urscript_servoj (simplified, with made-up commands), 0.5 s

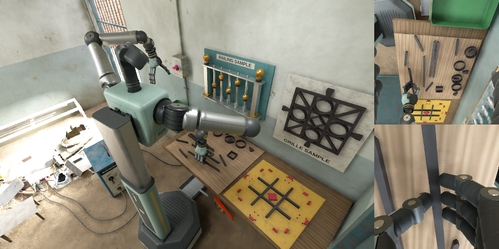R joints 68 54 -111 135 -69 -36 -7, 264 -222 63, 0 0 -100, -99 11 0, 7, tips 0 -13 144, 23 11 147, 0 11 147, -23 12 146. L joints -17 135 39 119 -63 45 -34, 445 247 488, 5 -18 -98, 98 -17 8, 126, tips 0 76 145, 23 -74 147, 0 -74 147, -23 -74 147. Torso joints 839. Base. Camera -403 -732 1058, 57 53 -63, 61 -78 -10
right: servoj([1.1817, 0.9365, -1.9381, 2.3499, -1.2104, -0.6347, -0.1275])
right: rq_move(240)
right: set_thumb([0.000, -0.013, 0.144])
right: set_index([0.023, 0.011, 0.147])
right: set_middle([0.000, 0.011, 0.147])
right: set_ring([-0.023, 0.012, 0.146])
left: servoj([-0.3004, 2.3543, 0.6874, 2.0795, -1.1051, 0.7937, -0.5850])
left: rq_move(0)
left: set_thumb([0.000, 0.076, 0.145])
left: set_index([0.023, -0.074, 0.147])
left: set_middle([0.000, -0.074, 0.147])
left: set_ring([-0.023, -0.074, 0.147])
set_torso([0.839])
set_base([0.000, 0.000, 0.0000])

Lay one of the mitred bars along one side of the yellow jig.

right: servoj([1.1370, 1.4599, -1.9351, 2.3733, -0.9780, -0.5786, -0.6830])
right: rq_move(255)
right: set_thumb([0.000, -0.001, 0.139])
right: set_index([0.023, 0.005, 0.144])
right: set_middle([0.000, 0.005, 0.144])
right: set_ring([-0.023, 0.005, 0.144])
left: servoj([-0.3022, 2.3553, 0.6864, 2.0776, -1.1045, 0.7930, -0.5864])
set_base([0.000, 0.000, 0.0002])
